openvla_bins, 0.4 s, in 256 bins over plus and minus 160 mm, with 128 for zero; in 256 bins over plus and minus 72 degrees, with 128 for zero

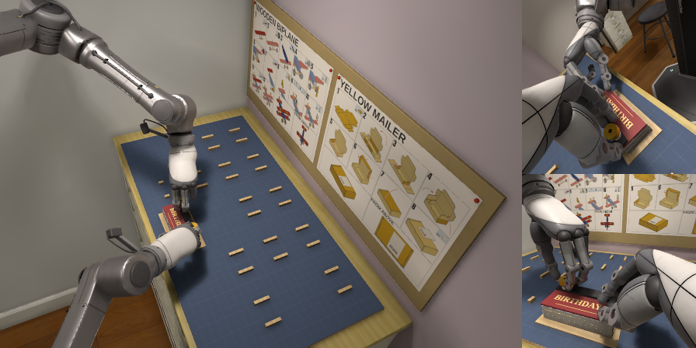R -197 148 977, -15 9 98, 88 -44 17, 4, tips 17 40 134, 25 60 136, 7 61 135, -11 43 72. L -209 66 1044, -8 70 71, -22 -71 67, 31, tips 15 -27 134, 26 -74 135, 7 -74 135, -11 -44 71. Base. Camera 868, 7 -71 -70

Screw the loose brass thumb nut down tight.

128 128 128 128 128 128 16 128 128 128 128 128 128 128 129 128 128 128 128 128 129 128 132 83 83 77 128 128 128 128 128 128 128 128 128 128 128 128 128 128 128
